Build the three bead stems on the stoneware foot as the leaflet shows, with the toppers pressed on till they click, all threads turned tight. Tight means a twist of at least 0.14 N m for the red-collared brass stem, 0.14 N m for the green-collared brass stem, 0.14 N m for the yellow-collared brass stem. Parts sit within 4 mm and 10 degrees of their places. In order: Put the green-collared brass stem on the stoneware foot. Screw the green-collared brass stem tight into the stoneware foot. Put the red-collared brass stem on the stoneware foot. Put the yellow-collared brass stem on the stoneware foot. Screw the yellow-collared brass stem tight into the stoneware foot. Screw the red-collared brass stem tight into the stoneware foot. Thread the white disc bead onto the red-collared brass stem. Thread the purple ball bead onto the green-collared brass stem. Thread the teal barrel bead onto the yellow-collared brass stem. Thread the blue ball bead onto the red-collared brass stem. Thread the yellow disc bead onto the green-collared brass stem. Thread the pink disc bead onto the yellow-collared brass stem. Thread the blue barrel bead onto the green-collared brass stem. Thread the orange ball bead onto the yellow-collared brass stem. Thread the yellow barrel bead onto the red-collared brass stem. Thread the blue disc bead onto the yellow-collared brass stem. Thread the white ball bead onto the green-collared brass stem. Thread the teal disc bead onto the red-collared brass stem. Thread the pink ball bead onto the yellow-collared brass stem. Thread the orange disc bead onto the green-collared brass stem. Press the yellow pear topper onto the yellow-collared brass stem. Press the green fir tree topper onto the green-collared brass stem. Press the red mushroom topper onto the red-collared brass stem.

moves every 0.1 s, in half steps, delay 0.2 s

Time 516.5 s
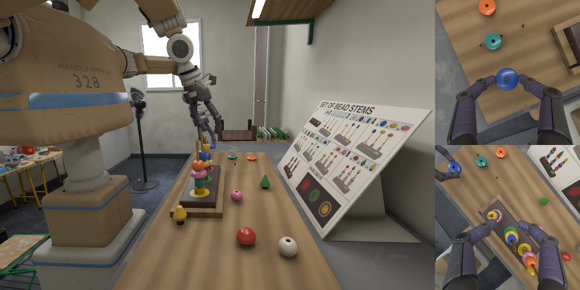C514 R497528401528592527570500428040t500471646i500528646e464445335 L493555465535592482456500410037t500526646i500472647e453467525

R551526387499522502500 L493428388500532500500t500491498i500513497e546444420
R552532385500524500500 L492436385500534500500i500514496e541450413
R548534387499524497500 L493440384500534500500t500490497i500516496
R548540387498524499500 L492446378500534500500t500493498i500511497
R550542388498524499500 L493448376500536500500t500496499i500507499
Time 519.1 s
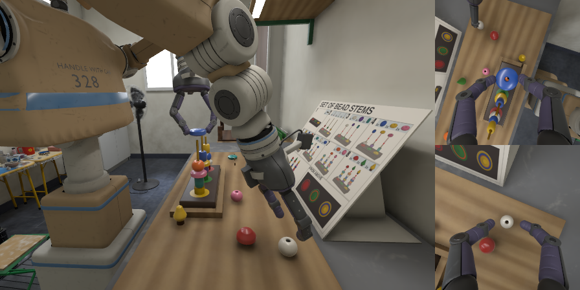C514 R532557328538592511529500404045t500469646i500531646e461466297 L489523372512592462404500471037t500526646i500472646e469444451

L496498503
L495504502
R499500502 L494512499
R496518503 L496518500
R495536502 L497522501
R496544500 L498534504
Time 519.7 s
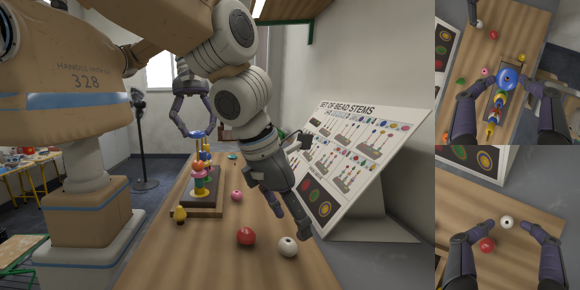C514 R532558328538592512529500404045t500469646i500531646e461467297 L488525372512592462404500471037t500526646i500472646e470445451

R497542501t500504500i500496500 L496544503
R496530503 L496544503
R496518503t500504500i500496500 L498540504500500500500t500496499i500505499
R496508503t500504500i500496500 L499528502t500499500i500502500
R496504503t500504500i500496500 L498518504t500501500i500499500
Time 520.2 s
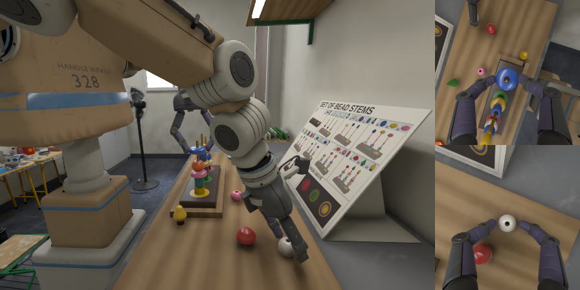C514 R532568327537592512529500404039t500472646i500528646e462473299 L488535372512592463404500471037t500526646i500472646e471451450

Rt500504500i500496500 L496508503t500503500i500497500
Rt500504500i500496500 L498500504t500505500i500495500
R499496502t500499500i500499500 L499478511500498500500t500507500i500494500
R499494502t500503499i500494498 L503454524500494500500i500497500
R495478504t500507498i500489497 L513440552500488500500
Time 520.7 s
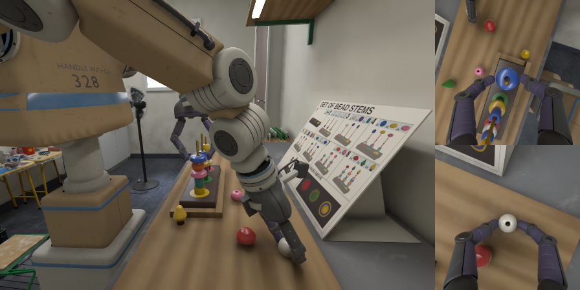C514 R532569328538592512529500404030t500477646i500524647e462475299 L488539372511592463404500471046t500531646i500469647e472454449

R494458508t500510497i500486496 L520438578500478500500t500501500
R486432518 L524448596500464500500
R479414532499498502500t500510497i500487496 L524460601500450500500t500501500i500499500
R465408549499496502500 L524474596500444500500
R457408565500494500500 L525480594502444501500
